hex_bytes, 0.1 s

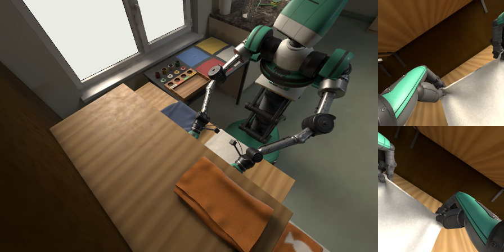R -53 822 385, -21 85 -48, -53 -51 -67, 0, tips 15 42 124, 22 52 126, 5 49 125, -12 47 122, -28 49 109. L 79 817 249, -48 85 -23, 66 52 54, 0, tips 14 -41 125, 22 -53 126, 6 -51 125, -13 -47 122, -28 -49 109. Base. Camera 949, -5 81 58, 100 6 0

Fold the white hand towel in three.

8038167FF7F67FA7FBFFF8008008008008008008008008008008008008008008008027ED7FC80E801812FFF800800800800800800800800800800800800800800800800800800
